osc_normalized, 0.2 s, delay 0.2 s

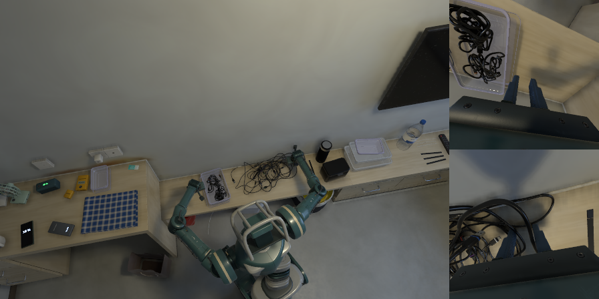R 456 -592 26, 19 -8 -98, -37 -93 0, 35. L 598 106 141, 23 -6 -97, 24 97 0, 22. Base. Camera -224 236 1998, 46 -21 -86, -51 -86 -7

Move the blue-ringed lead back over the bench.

[-0.021, 0.007, 0.124, 0.000, 0.000, 0.000, 0.37, 0.000, 0.000, 0.000, 0.000, 0.000, 0.000, 0.59, 0.000, 0.000, 0.000]
